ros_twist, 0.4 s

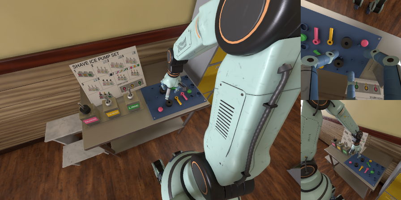R 387 -72 151, 0 0 -100, 19 98 0, 64, tips 0 -40 147, 35 20 146, -34 20 146. Base. Head -21 57. Camera 38 184 703, 51 -20 -84, -36 -93 0

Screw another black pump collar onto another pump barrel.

twist: {linear: {x: -0.006, y: -0.041, z: -0.173}, angular: {x: 0.00, y: 0.00, z: 0.15}}
gripper: {position: 0.064}
thumb: {thumb_x: 0.000, thumb_y: 0.000, thumb_z: 0.000}
index: {index_x: 0.000, index_y: 0.000, index_z: 0.000}
middle: {middle_x: 0.000, middle_y: 0.000, middle_z: 0.000}
cmd_vel: {linear: {x: 0.000, y: 0.000}, angular: {z: 0.000}}
head: {pan: 0.00, tilt: 0.00}
